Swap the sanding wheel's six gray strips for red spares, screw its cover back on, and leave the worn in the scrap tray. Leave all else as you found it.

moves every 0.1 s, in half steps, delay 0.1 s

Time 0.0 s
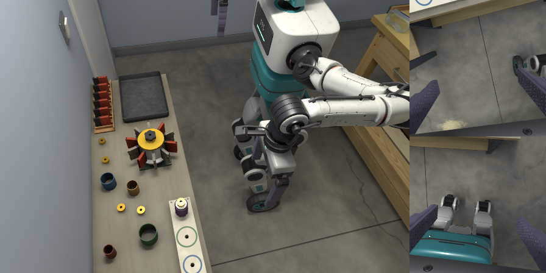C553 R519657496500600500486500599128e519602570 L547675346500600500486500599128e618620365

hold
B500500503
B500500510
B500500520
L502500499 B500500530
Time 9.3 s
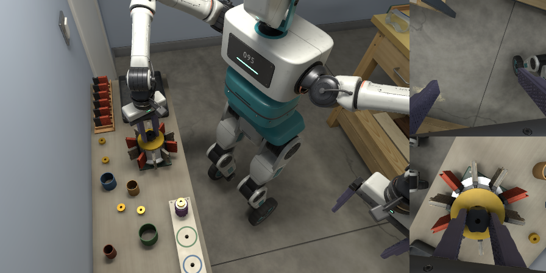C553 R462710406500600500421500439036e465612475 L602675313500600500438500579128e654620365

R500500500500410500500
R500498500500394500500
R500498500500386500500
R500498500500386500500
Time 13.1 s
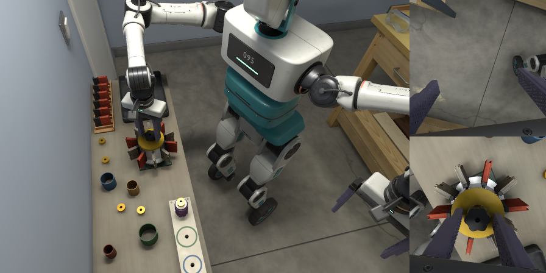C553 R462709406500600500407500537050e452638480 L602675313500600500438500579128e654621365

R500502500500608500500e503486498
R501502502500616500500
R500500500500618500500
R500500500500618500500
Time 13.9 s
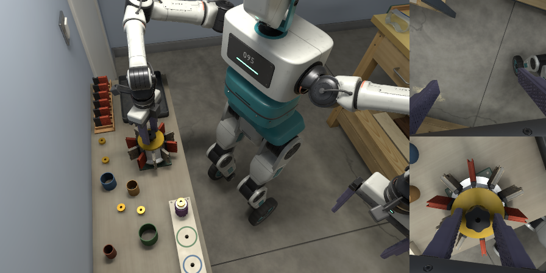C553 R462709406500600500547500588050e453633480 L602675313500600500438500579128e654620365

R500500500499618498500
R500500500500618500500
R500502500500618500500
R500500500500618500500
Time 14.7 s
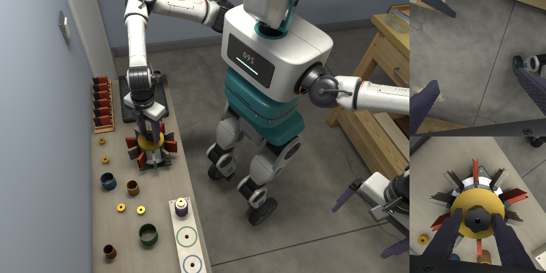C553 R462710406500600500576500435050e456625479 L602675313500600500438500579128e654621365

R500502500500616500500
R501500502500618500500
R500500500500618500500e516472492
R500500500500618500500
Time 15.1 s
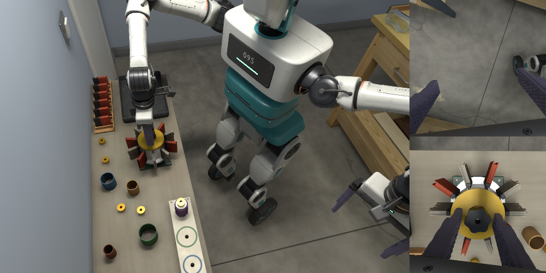C553 R462710406500600500498500400050e458621478 L602675313500600500438500579128e654621365

R500500500500614500500
R500502500500600500500
R500500500500580500460
R500500500500546500460
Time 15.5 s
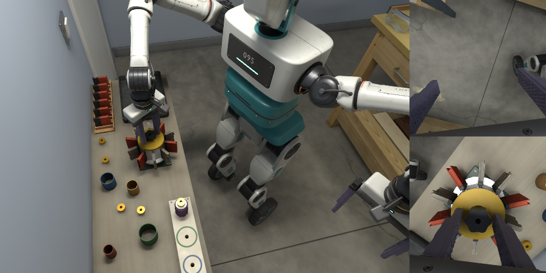C553 R462710406500600500430500429050e462616476 L602675313500600500438500579128e654621365

R500500500500514500460
hold
R500500500500500500460
hold
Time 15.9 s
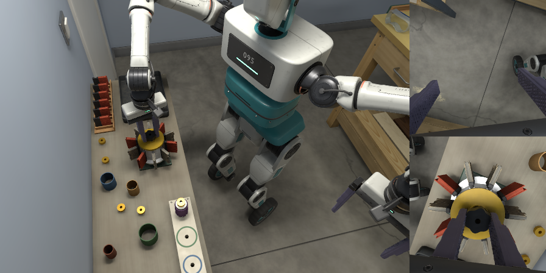C553 R462710406500600500412500452036e463614476 L602675313500600500438500579128e654621365

R500500500500494500500
R500500500500468500500
R500500500500438500500
R500498500500412500500
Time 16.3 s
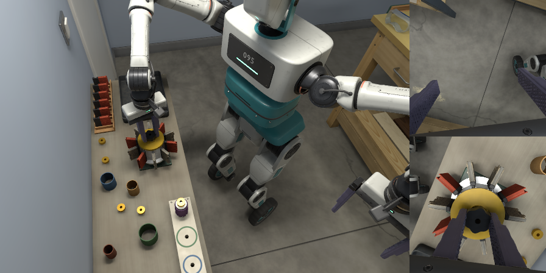C553 R462710406500600500418500443036e462615476 L602675313500600500438500579128e654621365

R500498500500396500500
R500498500500390500500
R500498500500388500500
R500498500500388500500e490516504
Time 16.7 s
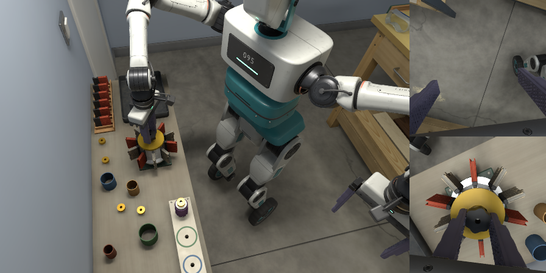C553 R462710406500600500478500402036e459620478 L602675313500600500438500579128e654621365

R500498500500388500500
R500496500500388500500
R500496500500388500500
R500496500500386500500
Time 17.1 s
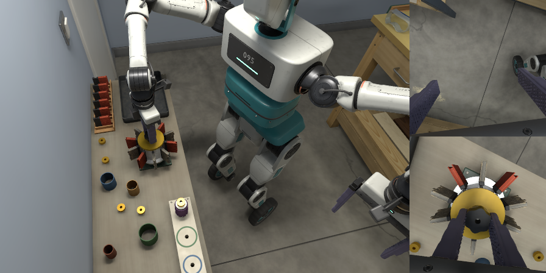C553 R462710406500600500550500413036e456625479 L602675313500600500438500579128e654621365

R500496500500386500500e493514504
R500496500500388500500
R500496500500388500500
R500494500500388500500
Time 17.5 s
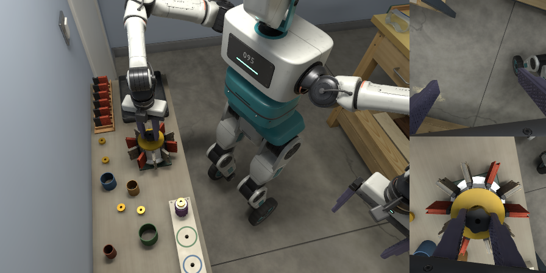C553 R462710406500600500600500491036e455629479 L602675313500600500438500579128e654620365

R500494500500388500500e497510502
R500494500500388500500
R500494500500386500500
R500494500500386500500
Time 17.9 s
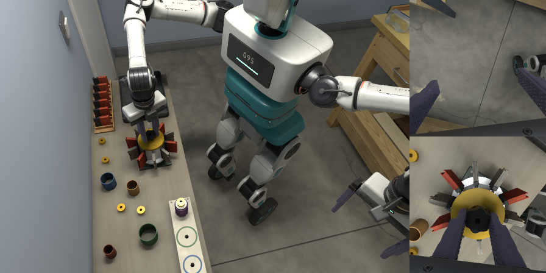C553 R462710406500600500572500569036e453632480 L602675313500600500438500579128e654621365

R500494500500388500500e497510502
R500492500500388500500
R500492500500388500500
R500492500500388500500e499504498
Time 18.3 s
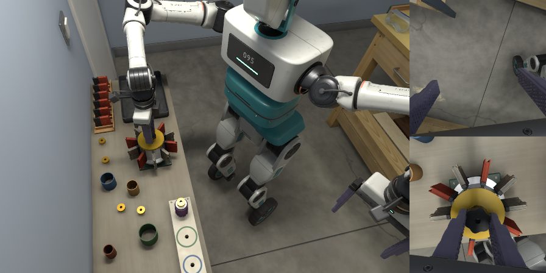C553 R462710406500600500495500600036e452635480 L602675313500600500438500579128e654621365

R500492500500386500500e500500500
R500492500500386500500
R500492500500390500500
R500490500500404500500
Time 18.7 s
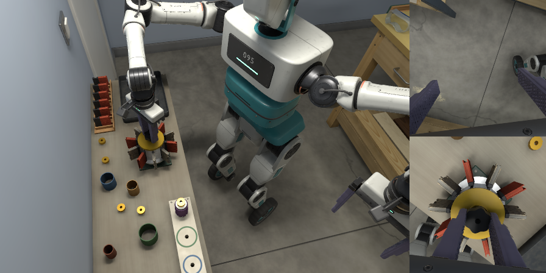C553 R462710406500600500421500561036e452637480 L602675313500600500438500579128e654621365

R500490500500424500500
R500490500500456500500
hold
hold
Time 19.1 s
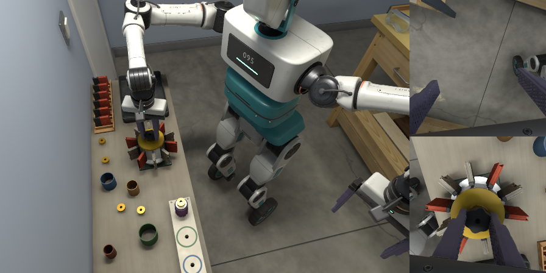C553 R462710406500600500401500510036e451639481 L602675313500600500438500579128e654621365

hold
R500490500500500500514
hold
hold
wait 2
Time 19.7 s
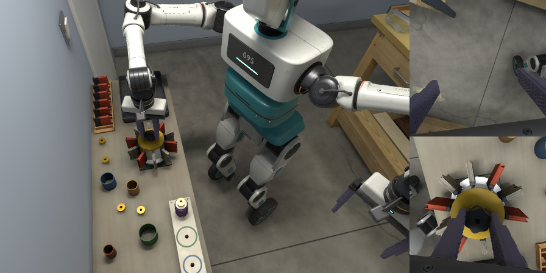C553 R462709406500600499400500509048e451639481 L602675313500600500438500579128e654621365

hold
R501506502502518499500
R503504501502548499500
R503502501500578500500
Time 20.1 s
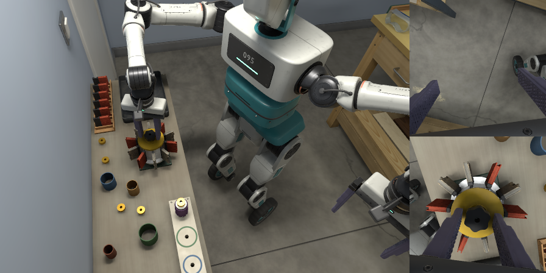C553 R462709406500600500402500520050e452639480 L602675313500600500438500579128e654621365

R500502500500602500500e503486501
R500502500500614500500
R500500500500618500500
R500500500500618500500
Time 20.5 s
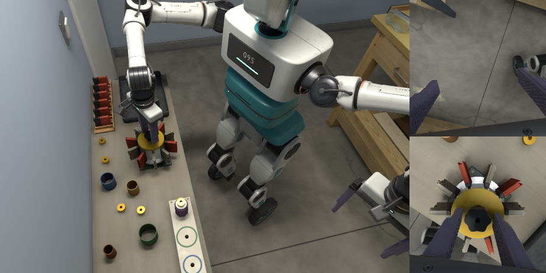C553 R462709406500600500444500583050e452637480 L602675313500600500438500579128e654621365

R500500500500618500500e504484500
R500500500500616500500
R500500500500616500500
R500500500500618500500
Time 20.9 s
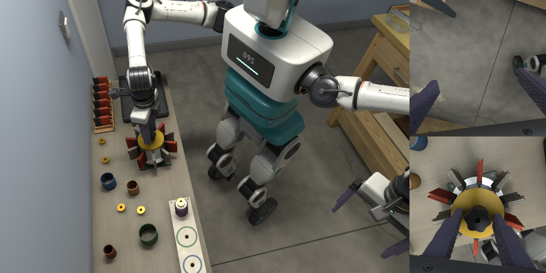C553 R462709406500600500529500596050e453634480 L602675313500600500438500579128e654621365

R500502500500618500500e504484500
R500500500500618500500
R500500500498618501500
R501500502500618500500e506482501
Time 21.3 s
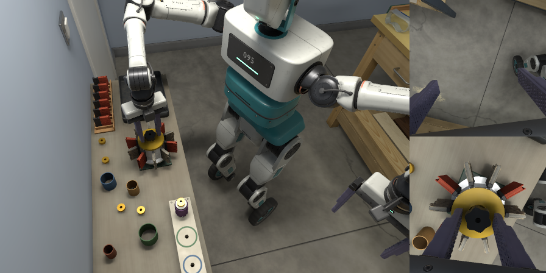C553 R462709406500600500593500537050e454631480 L602675313500600500438500579128e654620365

R500500500500618500500
R499500498500618500500
R500502500500616500500e510478496
R500500500500616500500
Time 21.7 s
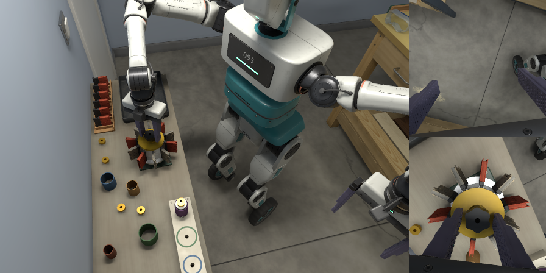C553 R462710406500600500587500451050e455627479 L602675313500600500438500579128e654620365

R500500500500618500500
R501500502500618500500
R500500500501618502500
R500502500501618502500
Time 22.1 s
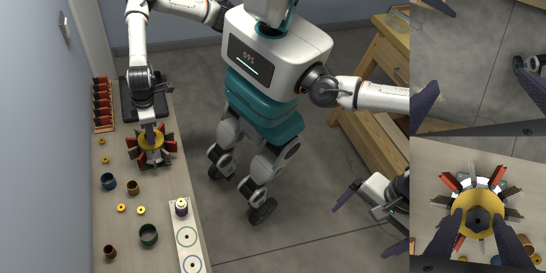C553 R462710406500600500516500401050e457623479 L602675313500600500438500579128e654620365

R500500500500618500500e516472492
R501500502500608500500
R500500500500590500500
R500500500500562500460
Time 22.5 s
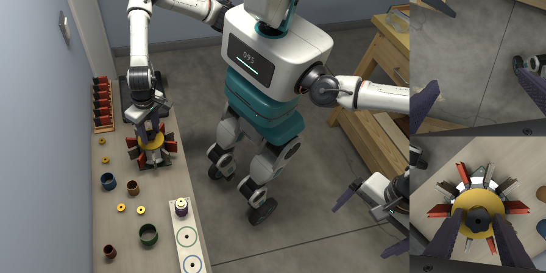C553 R462710406500600500437500422050e461617477 L602675313500600500438500579128e654620365

R500500500500528500460
R500500500500506500460
hold
R500500500500500500462
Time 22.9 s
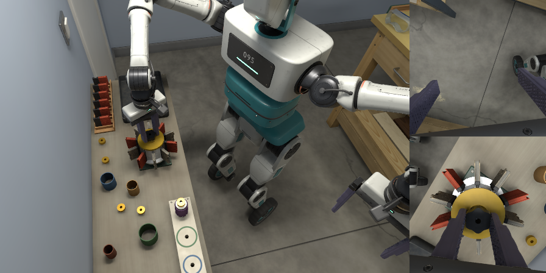C553 R462710406500600500423500436036e462616476 L602675313500600500438500579128e654620365

hold
R500500500500484500500
R500500500500454500500
R500500500500426500500
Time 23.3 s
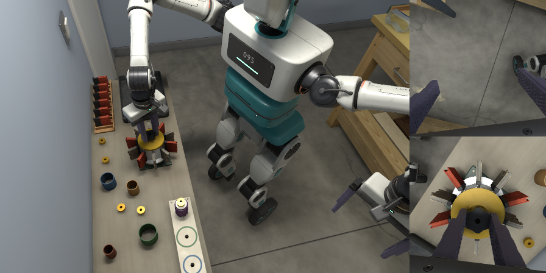C553 R462710406500600500429500429036e461616476 L602675313500600500438500579128e654620365

R500498500500406500500
R500498500500396500500
R500498500500392500500
R500498500500392500500
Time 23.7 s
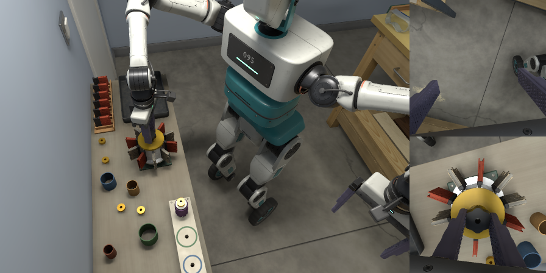C553 R462710406500600500494500400036e459620478 L602675313500600500438500579128e654620365

R500498500500392500500e493514504
R500498500500390500500
R500496500500390500500
R500496500500392500500
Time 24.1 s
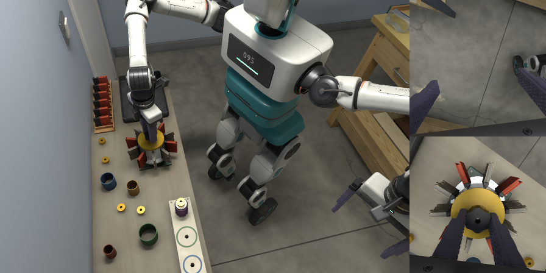C553 R462710406500600500569500428036e456625479 L602675313500600500438500579128e654621365

R500496500500392500500
R500496500500390500500
R500496500500390500500e497508502
R500496500500392500500
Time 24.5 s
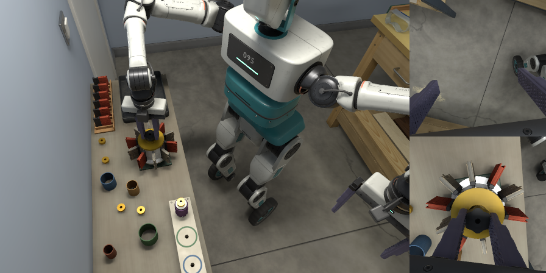C553 R462710406500600500600500492036e454629480 L602675313500600500438500579128e654621365

R500494500500392500500
R500494500500390500500
R500494500500390500500
R500494500500392500500
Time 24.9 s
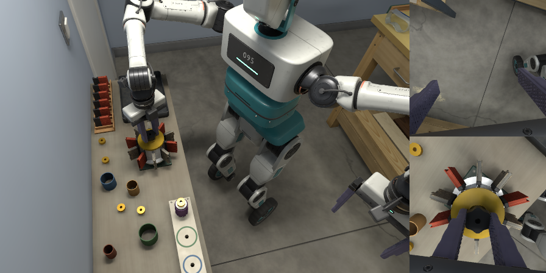C553 R462710406500600500566500575036e453632480 L602675313500600500438500579128e654621365

R500494500500392500500e498506501
R500494500500390500500
R500492500500390500500
R500492500500392500500
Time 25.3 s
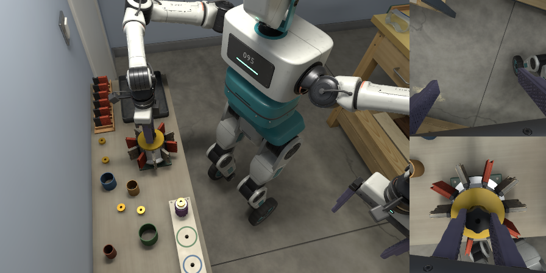C553 R462710406500600500500500600036e452635480 L602675313500600500438500579128e654621365

R500492500500392500500
R500492500500390500500e500500500
R500492500500390500500
R500492500500400500500
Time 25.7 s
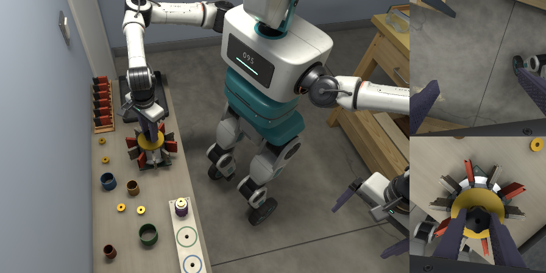C553 R462710406500600500420500559036e452637480 L602675313500600500438500579128e654621365

R500492500500416500500
R500492500500442500500
R500492500500472500500
hold
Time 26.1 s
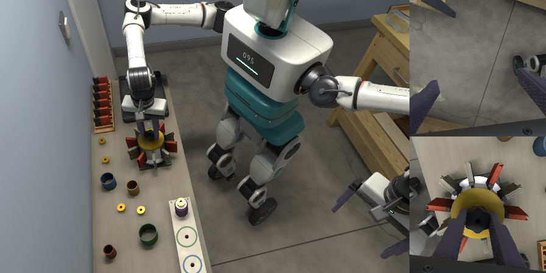C553 R462710406500600500400500510036e452639480 L602675313500600500438500579128e654621365

hold
R500492500500502500514
hold
R500492500500500500500
hold
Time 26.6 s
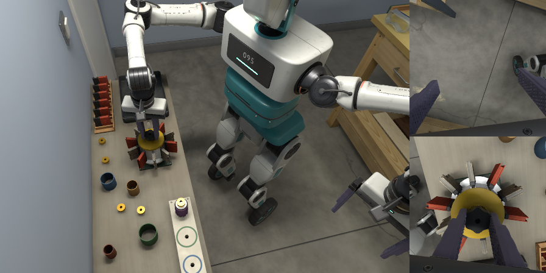C553 R462710406500600500400500509036e451639480 L602675313500600500438500579128e654621365

hold
hold
R501502502502506499500
R503502501500532500500
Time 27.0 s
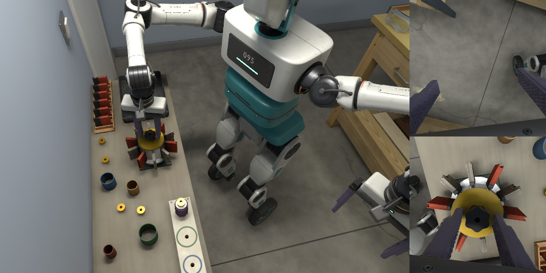C553 R462708406500600500400500509050e452639480 L602675313500600500438500579128e654621365

R502502499500564500500
R500500500500592500500
R500500500500608500500e503484498
R500500500500616500500
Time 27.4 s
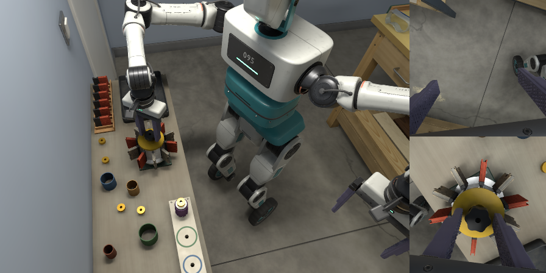C553 R462709406500600500409500542050e452638480 L602675313500600500438500579128e654621365

R500500500500618500500
R500502500500618500500
R500502500500618500500e504484500
R500500500500616500500
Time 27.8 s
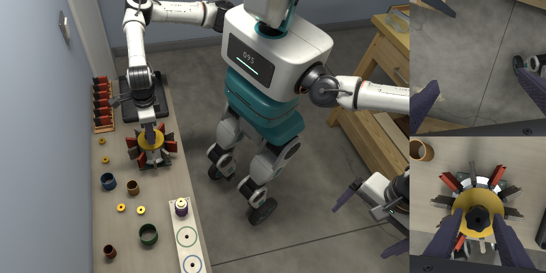C553 R462709406500600500485500599050e452636480 L602675313500600500438500579128e654620365

R500500500500616500500
R500500500500618500500
R500500500500618500500
R500500500500618500500e506480501
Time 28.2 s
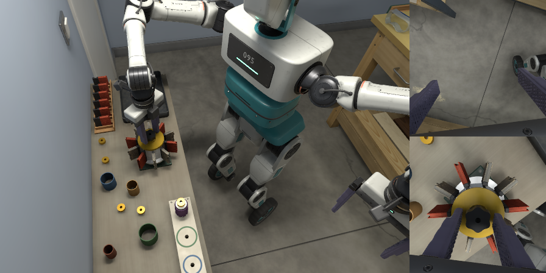C553 R462709406500600500567500574050e453633480 L602675313500600500438500579128e654621365

R500500500498618501500
R500500500498618501500
R500500500500618500500
R500502500500618500500e510480496
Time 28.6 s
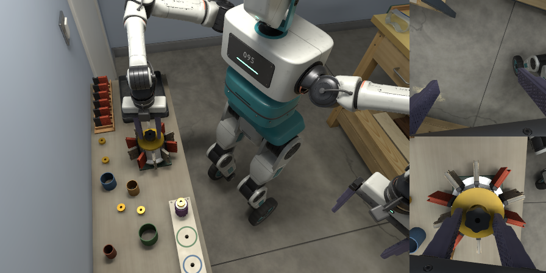C553 R462709406500600500600500505050e454629480 L602675313500600500438500579128e654620365

R500502500500618500500
R501500502500616500500
R500500500500616500500
R500500500500618500500e513474494
